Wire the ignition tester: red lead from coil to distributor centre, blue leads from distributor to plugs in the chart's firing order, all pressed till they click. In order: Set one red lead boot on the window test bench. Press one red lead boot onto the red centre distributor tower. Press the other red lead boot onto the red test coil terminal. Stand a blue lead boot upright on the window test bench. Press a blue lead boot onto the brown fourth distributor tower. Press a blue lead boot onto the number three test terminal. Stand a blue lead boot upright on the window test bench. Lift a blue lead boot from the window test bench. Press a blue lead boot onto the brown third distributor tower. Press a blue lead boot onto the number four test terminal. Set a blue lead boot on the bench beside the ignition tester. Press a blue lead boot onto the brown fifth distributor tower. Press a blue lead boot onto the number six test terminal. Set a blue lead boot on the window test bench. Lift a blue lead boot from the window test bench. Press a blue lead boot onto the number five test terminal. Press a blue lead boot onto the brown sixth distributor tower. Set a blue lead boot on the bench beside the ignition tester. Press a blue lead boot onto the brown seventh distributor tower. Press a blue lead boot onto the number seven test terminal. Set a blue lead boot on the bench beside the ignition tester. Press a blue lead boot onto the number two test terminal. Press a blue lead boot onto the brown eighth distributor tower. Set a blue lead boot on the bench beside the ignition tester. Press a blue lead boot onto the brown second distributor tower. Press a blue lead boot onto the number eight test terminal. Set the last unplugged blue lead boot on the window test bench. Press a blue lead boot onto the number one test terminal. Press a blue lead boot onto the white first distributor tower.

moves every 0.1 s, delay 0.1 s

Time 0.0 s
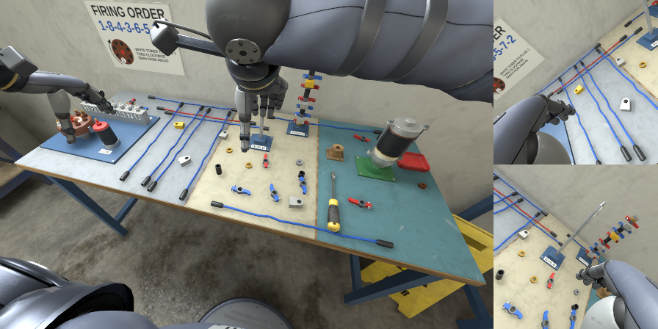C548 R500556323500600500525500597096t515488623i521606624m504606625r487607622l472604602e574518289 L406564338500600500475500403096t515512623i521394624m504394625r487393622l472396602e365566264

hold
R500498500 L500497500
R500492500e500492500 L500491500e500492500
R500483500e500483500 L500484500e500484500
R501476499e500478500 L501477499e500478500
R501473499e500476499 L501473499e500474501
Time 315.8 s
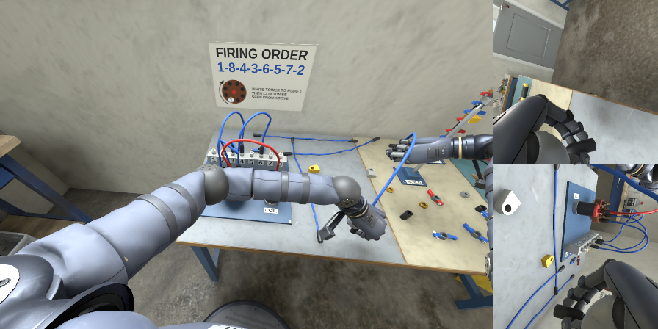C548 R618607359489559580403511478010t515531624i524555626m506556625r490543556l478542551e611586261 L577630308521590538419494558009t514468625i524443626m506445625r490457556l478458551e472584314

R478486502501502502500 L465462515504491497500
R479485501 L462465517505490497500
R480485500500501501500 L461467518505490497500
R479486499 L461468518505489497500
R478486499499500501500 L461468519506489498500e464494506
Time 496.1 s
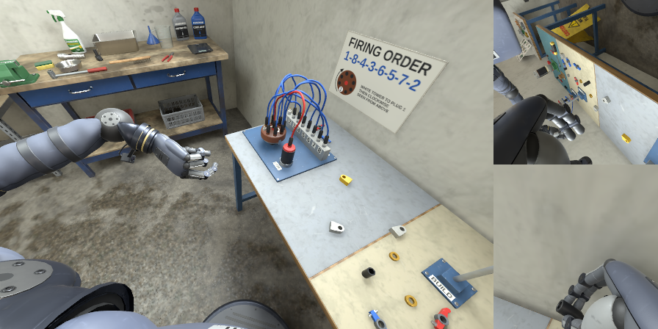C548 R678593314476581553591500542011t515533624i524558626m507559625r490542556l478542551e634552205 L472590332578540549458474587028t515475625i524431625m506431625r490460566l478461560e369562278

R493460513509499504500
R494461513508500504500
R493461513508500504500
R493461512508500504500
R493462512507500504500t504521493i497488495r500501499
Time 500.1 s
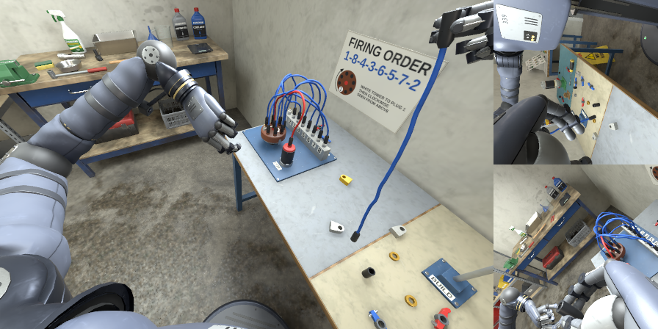C548 R558514317403521490498538593011t516532624i524558625m507559625r490543556l478542551e631543239 L488573334564574524473492596028t515475625i524431625m506431625r490460566l478461560e395567309

R446501492495483505500e489500531 L506494500497501503500
R446500492494484505500e486498533 L505494501497501503500
R446500493494484505500e483498535 L506494501497501503500
R448499493494485505500 L506494501497501503500
R452498494495486504500 L505494501497501503500
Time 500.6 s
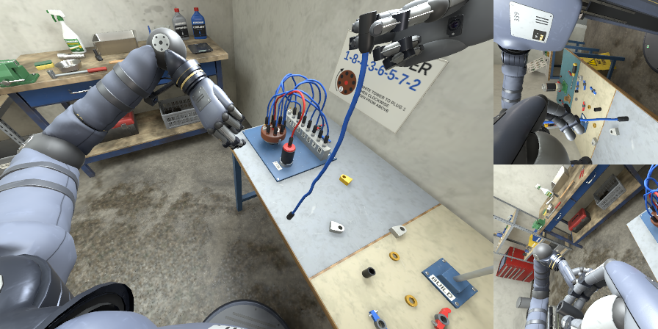C548 R529513312409509459467546583011t515532624i524558625m507559625r490543556l478542551e623542258 L492570334560578518476496597028t515475625i524431625m506431625r490460566l478461560e402565314

R457498494495488504500 L505495501498501502500
R463498495496490503500 L505496500498501502500
R469498495497491503500 L504496500498501502500e506495504
R474498496497493502500t504522492i497490496m498490495 L503497500498500502500e504494503
R480498497497495501500 L502497500499500501500
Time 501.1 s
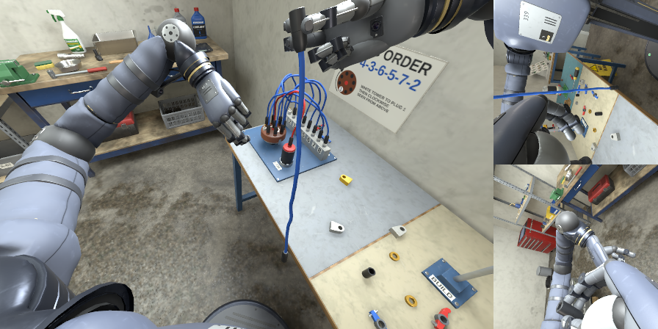C548 R510512309418501442450549572011t516532624i524558625m507559625r490543556l478542551e613543272 L494568334557581514477499597028t515475625i524431625m506431625r490460566l478461560e405563316

R485498498498496501500 L502498500499500501500
R491499498499497501500
hold
hold
R500499500
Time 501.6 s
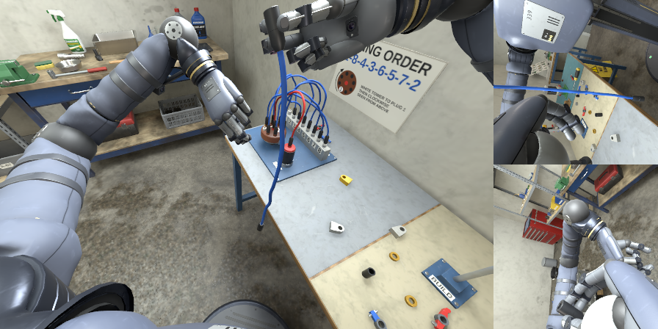C548 R506512308421499439446550568011t516532624i523558625m506558625r490543556l478542551e610543275 L494568334556582513477500597028t515475625i524431625m506431625r490460566l478461560e406562317

hold
hold
hold
Rt502522492 B502500504
B507500512
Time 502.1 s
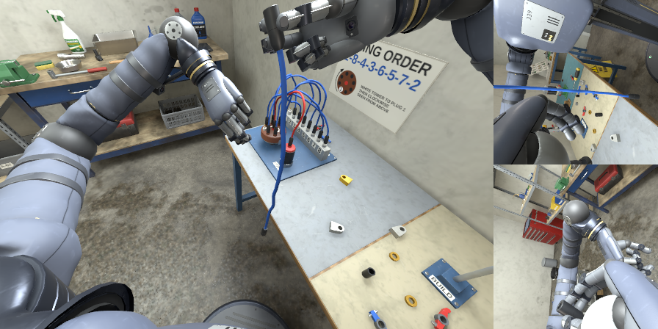C548 R506512309421499439447550568011t516532624i523558625m506558625r490543556l478542551e609543276 L494568334556582513477500597028t515475625i524431625m506431625r490460566l478461560e406562317

B513500522
B520500529
L498501503 B526501536
R499501502 B531501544
B536501550
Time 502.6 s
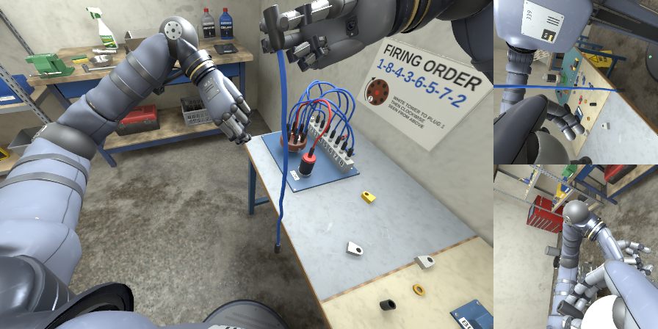C548 R506512308421499439447550568011t516532624i523558625m506559625r490543556l478542551e609543275 L494568334556582513477500597028t515475625i524431625m506431625r490460566l478461560e406562317

B540501557
R499500501 B543501565
B545502571
L498500501 B546502575
B546502577
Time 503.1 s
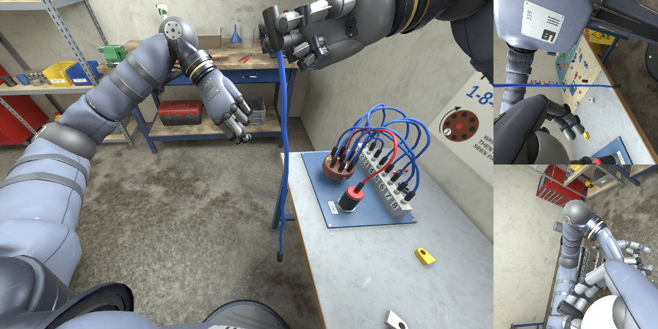C548 R506512308421499439447550568011t516532624i523558625m505559625r490543556l478542551e610543269 L494568334556582513477500597028t515475625i524431625m506431625r490460566l478461560e408562317

B546502576
B545502575
B542502572
L499500499 B539502568
Rt501522492m500491496 B536502561
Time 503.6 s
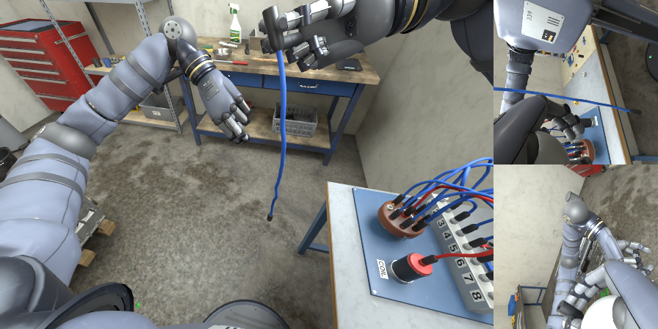C548 R506512308421499439446550568011t515532624i523558625m505559625r490543556l478542551e609543275 L494568334556582513477500597028t515475625i524431625m506431625r490460566l478461560e406562316

B531501553
B525501544
L502499498 B520501535
R501499497 B514500525
B507500513
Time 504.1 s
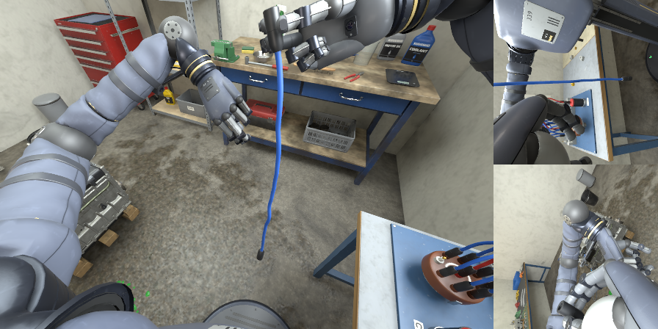C548 R506512308421499439446550568011t514533624i523558625m506559625r490543556l478542551e609543275 L494568334556582513477500597028t515475625i524431625m506431625r490460566l478461560e406562316

R502499498 L502499498 B505500504
B513500499
B526500493
B540500486
B551499480
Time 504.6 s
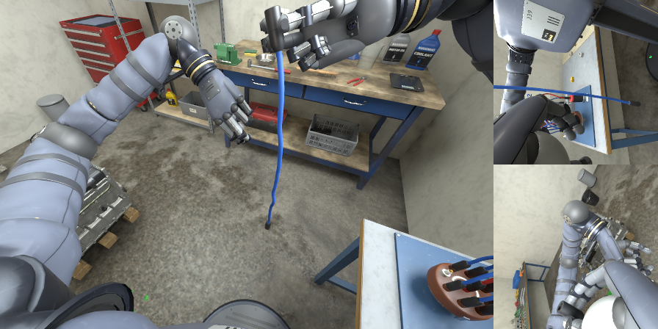C548 R506511309421499439447549569011t514533624i523558625m506559625r490543556l478542551e610543277 L495567335556581514477499597028t515475625i524431625m506431625r490460566l478461560e407562319

B558499478
B561499478
B560499478
B556498479
Rt504521492m500490495 B548499482
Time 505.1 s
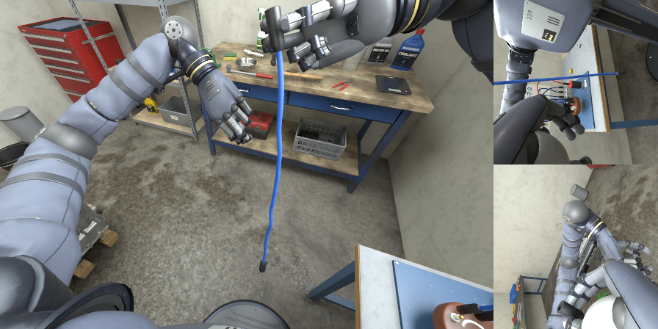C548 R506512309421499439447550568011t514533624i523558625m506559625r490543556l478542551e610543275 L494568334556582513477500597028t515475625i524431625m506431625r490460566l478461560e406562317

B537499488
L499499497 B524499492
B510499496
B502499500
B500499502
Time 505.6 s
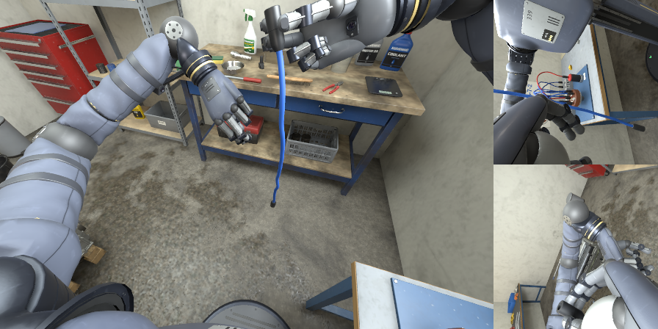C548 R506512309421499439446550568011t515533624i523558625m507559625r490543556l478542551e609543275 L494568334556582513477500597028t515475625i524431625m506431625r490460566l478461560e406562317

B502499501
B504499501
B505499500
B506499499
B506499498
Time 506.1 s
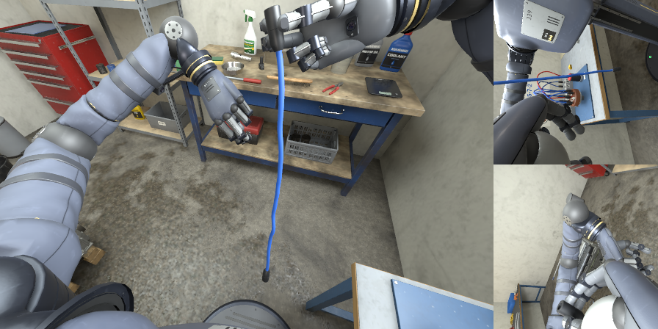C548 R506512309421499439447550568011t515533624i523558625m507559625r490543556l478542551e609543275 L494568334556582513477500597028t515475625i524431625m506431625r490460566l478461560e406562317

B507499498
B508499498
B509499497
B509499497
B510499498
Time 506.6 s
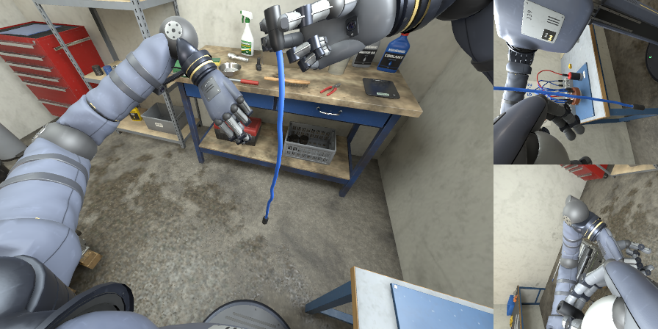C548 R506512309421499439447550568011t515533624i523558625m507559625r490543556l478542551e609543275 L494568334556582513477500597028t515475625i524431625m506431625r490460566l478461560e406562317

B510499498
B510499498
B511499497
B511499497
B511499498
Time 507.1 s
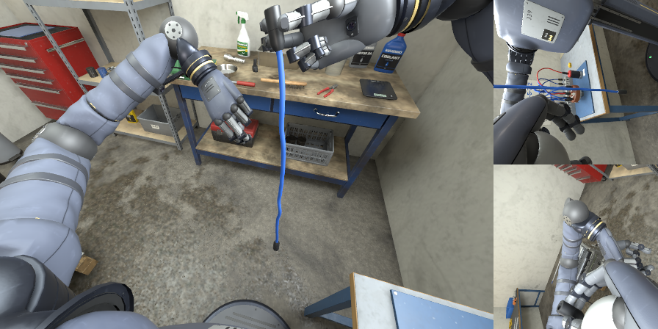C548 R506512309421499439447550568011t515533624i523558625m507559625r490543556l478542551e609543275 L494568334556582513477500597028t515475625i524431625m506431625r490460566l478461560e406562316

B511499498
B511499497
B510499498
B509499498
B509499498
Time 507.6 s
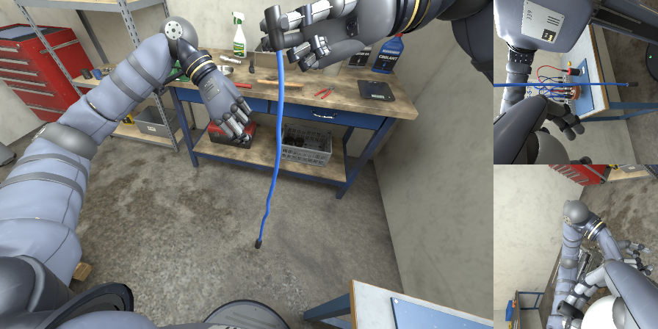C548 R506512309421499439447550568011t515533624i523558625m507559625r490543556l478542551e609543275 L494568334556582513477500597028t515475625i524431625m506431625r490460566l478461560e406562317

B509499497
B508499497
B507499498
B506499498
B506499498
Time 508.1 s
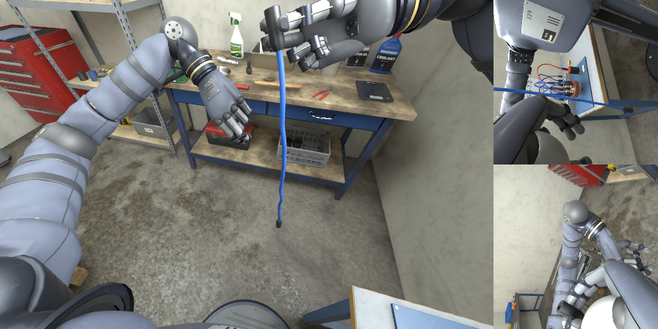C548 R506512309421499439447550568011t515533624i523558625m507559625r490543556l478542551e609543275 L494568334556582513477500597028t515475625i524431625m506431625r490460566l478461560e406562317

B505499498
B504499498
hold
hold
B500499499
